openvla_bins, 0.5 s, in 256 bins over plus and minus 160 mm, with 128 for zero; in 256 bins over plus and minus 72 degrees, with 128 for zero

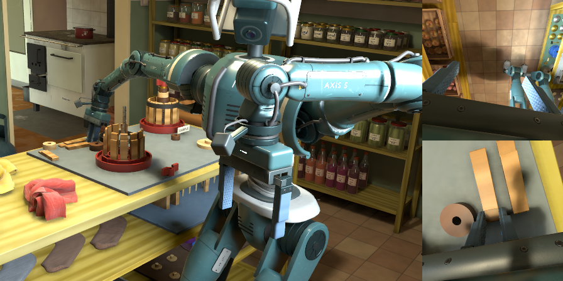R -457 4 2003, -26 96 10, -68 -25 69, 23. L 61 115 814, -6 95 29, -61 -27 75, 110. Base. Camera 1446, 6 -95 -29

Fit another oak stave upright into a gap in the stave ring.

134 107 123 135 116 126 50 128 128 128 128 128 128 255 128 128 128
